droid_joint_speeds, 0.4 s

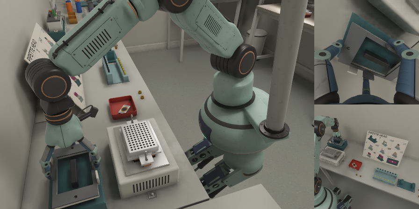R joints -27 33 77 -6 60 -70, 506 260 94, 1 -1 -100, -18 98 -1, 112, tips 0 -64 148, 57 30 147, -57 30 147. Torso joints 192. Base. Camera 343 715 587, -12 -80 -59, -99 15 0

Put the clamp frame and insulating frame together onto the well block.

[0.00, -0.07, 0.02, 0.00, 0.04, 0.00, 0.32, 0.000, 0.000, 0.000, -0.003, 0.004, 0.000, 0.002, 0.003, 0.000, 0.000, 0.000, 0.000, 0.000]
